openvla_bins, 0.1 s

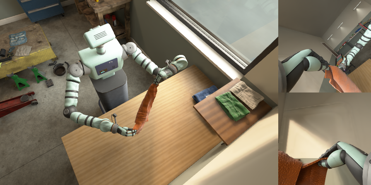R -28 254 967, 92 6 39, 34 37 -87, 0, tips 13 30 106, 19 41 105, 4 41 106. L 106 -60 936, -52 73 45, 57 -11 82, 0, tips 13 -40 105, 18 -45 106, 2 -38 104. Base. Camera 1342, 3 -48 -88

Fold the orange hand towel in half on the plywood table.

122 128 124 124 121 134 0 128 128 128 128 128 128 128 128 128 130 130 136 130 129 126 0 128 128 128 128 128 128 128 128 128 128 128 128
